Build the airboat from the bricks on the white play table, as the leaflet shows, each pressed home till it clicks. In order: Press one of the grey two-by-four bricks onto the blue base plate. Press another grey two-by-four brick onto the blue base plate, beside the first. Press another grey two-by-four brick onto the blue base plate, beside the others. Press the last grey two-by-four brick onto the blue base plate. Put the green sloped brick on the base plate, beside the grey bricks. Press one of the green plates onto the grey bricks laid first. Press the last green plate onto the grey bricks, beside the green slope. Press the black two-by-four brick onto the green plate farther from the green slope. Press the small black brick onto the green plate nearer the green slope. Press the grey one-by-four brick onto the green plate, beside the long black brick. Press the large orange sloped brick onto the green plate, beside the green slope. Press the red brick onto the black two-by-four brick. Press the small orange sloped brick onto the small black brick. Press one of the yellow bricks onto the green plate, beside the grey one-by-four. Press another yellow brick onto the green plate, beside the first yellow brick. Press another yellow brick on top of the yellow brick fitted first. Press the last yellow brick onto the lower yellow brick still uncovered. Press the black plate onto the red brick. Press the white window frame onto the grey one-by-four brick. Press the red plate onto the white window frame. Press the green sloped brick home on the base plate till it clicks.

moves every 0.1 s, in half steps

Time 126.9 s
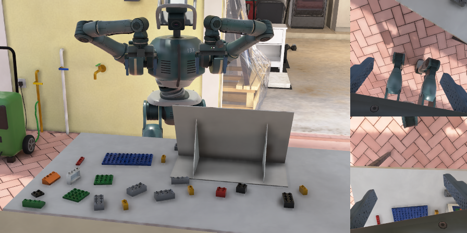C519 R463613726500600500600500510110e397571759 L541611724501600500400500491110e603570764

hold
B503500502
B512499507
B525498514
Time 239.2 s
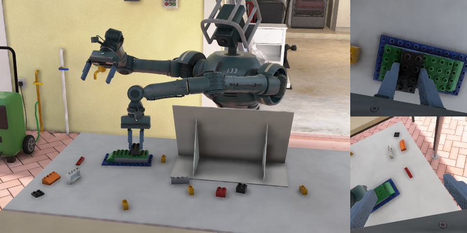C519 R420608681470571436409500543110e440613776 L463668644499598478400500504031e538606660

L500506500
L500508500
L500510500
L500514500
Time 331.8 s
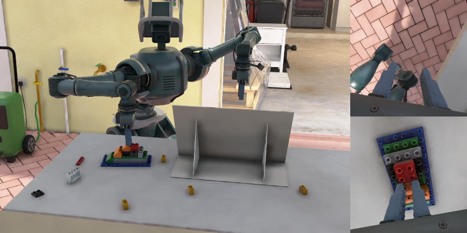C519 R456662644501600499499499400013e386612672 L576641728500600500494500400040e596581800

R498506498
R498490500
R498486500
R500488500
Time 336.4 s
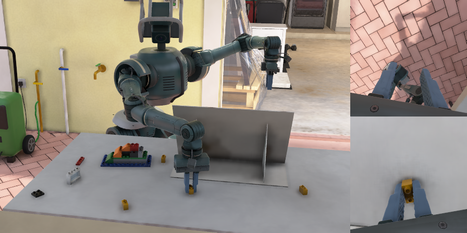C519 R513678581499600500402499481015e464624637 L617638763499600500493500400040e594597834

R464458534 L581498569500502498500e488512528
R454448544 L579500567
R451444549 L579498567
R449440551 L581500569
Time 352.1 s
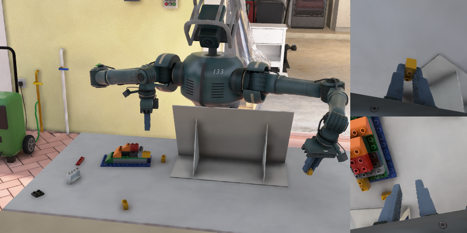C519 R473654665500600500500500600024e420614715 L617668597477593530405486472015e651611653

L535442575492486513500
L530444579493486511500
L521442582496486508500
L508440582498484507500
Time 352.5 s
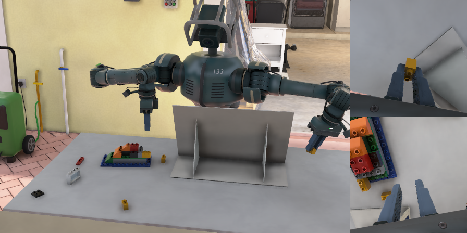C519 R473654665500600500500500600024e420614715 L623654616466592519411475462015e664619673

L492440579501484504500e517542553
L476442576505484502500e509530537
L454442569510484499500e507504519
Re499496503 L435446557513484495500e500486494
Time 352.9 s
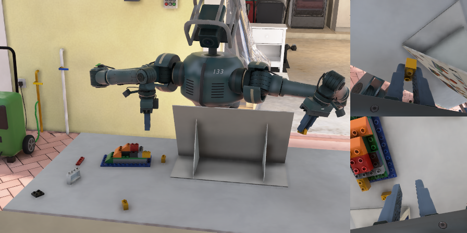C519 R473654665500600500500500600024e420614715 L617642631464592518416477450015e666624682

L419454541514486491500
L412458527512486492500
L406466516513488489500
L406470506513490489500
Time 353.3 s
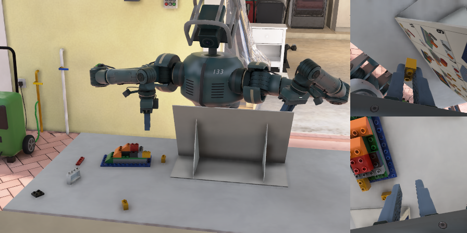C519 R473654665500600500500500600024e420613715 L600634636468592521420486442015e663618673

L408474499513490489500
L416478496509492490500
L432484494508494493500e460456448
L449490493507496495500
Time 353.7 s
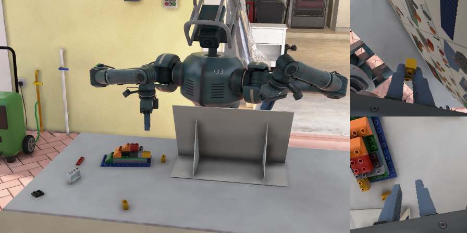C519 R473654665500600500500500600024e420613715 L581629635475593528423498436015e655607658

L466492493503496497500
L480496497501498497500
L491498499
hold
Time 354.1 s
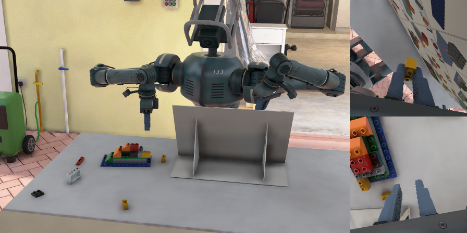C519 R473654665500600500500500600024e420613715 L577628634476593528424500435015e651604655

hold
L500500500 B499500500
B491497500
B478494500
L499498504500500500500 B468491500
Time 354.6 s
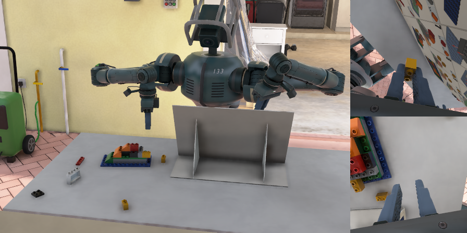C519 R474654670500600500500500600024e420613719 L578628640476593528424500435015e652604659

B469492500
B482495500
hold
hold
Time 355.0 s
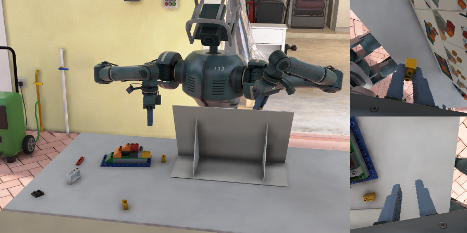C519 R475654678500600500500500600024e422613728 L579628648475593528424500435015e653604668

hold
hold
hold
L475500500500496500500
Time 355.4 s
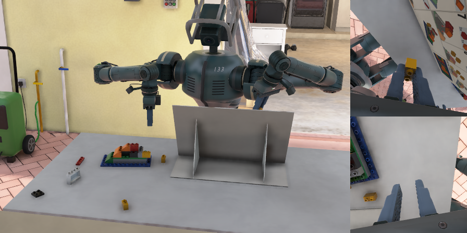C519 R475654677500600500500500600024e421613727 L579628647475593528424500435015e653604667

R501496502 L448500502500490500500
R496482508 L422500502500484500500
R493466517 L405500502500480500500
R483466542e484480538 L395500503500480500500
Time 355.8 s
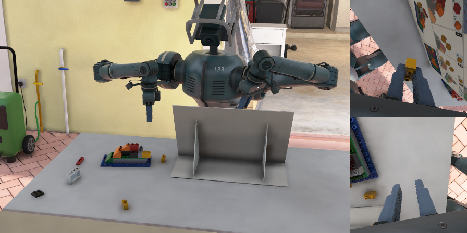C519 R474649680500600500500500600024e421611728 L561628647473593525432500426015e645599660

R474476564500500500521e474472564 L393500502501480502500e435460461
R472488571e475478573 L393500502501478502500
R478500563 L394500501500478500500
R483508547 L392500500500478500500
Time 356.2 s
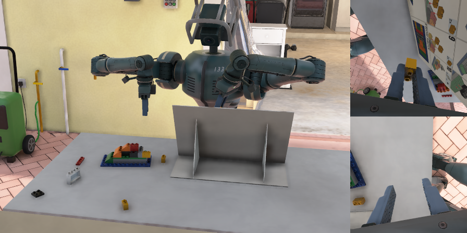C519 R469647693500600499500501600045e416608743 L542628648470593522443501418015e630591652

R488512532 L392500500499478503500
R495508515 L394500501499480503500e417470481
R498504505 L394500501498480501500e411468487
L394500501500478500500e408472492
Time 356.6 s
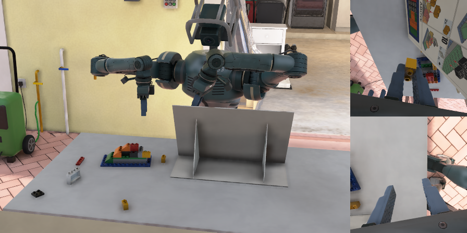C519 R468649697500600500500500600045e415609747 L516628648467593516457500410015e611584647

L394500499501478502500
L394500499499478503500
L394502501498478501500
L396514501500478500500
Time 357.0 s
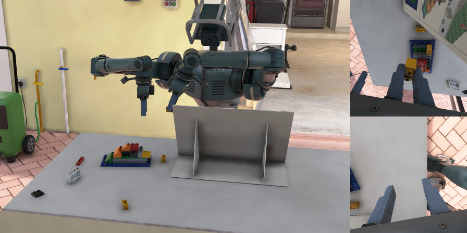C519 R468649697500600500500500600045e415609747 L493629649464593511472500404015e590581647

L400530499500480500500
L416554498499480503500
L432574499499478503500e437516508
L453590498498478501500
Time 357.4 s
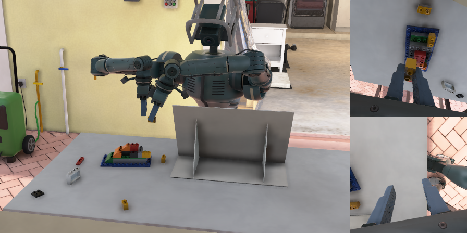C519 R468649697500600500500500600045e415609747 L476641649463593505487500401015e573583649

L469596496498478501500
L486588496500482500500
L495576498500486500500
L497558499500490500500
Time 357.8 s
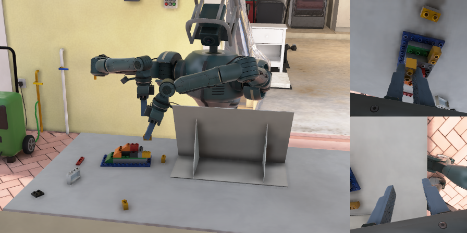C519 R468649697500600500500500600045e415609747 L473659648463593500499500400015e567589649

L499540498
L502520499
L502506499
hold
hold
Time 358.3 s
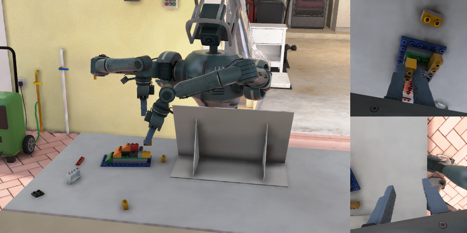C519 R468649697500600500500500600045e415609747 L473663648463593500500500400015e566591648

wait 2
L498508501
L499516503
L499520503
L498520501
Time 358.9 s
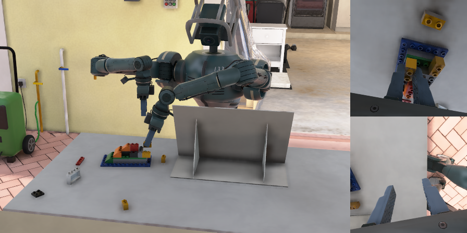C519 R468649697500600500500500600045e415609747 L473665649463593500500500400015e565592648

L497518499
L497516499
L500514500
L500512500
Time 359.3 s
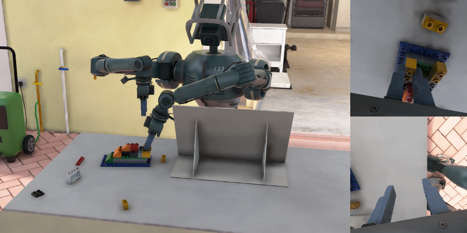C519 R468649697500600500500500600045e415609747 L473669649463593500500500400015e564594648

L500514500
L500514500
L500504500
L500496500501502497500
